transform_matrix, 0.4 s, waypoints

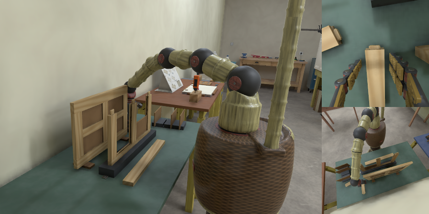R 564 -600 24, 0 0 -100, 41 91 0, 64. Base. Camera 349 959 627, 1 -96 -28, -100 -2 4
matrix: -0.911 0.413 -0.001 0.564 0.413 0.911 0.002 -0.600 0.002 0.001 -1.000 0.024; gripper: 0.064
base: 0.000 0.000 0.000

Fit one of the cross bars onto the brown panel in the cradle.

matrix: -0.911 0.413 -0.004 0.564 0.413 0.911 0.003 -0.601 0.005 0.001 -1.000 0.025; gripper: 0.023
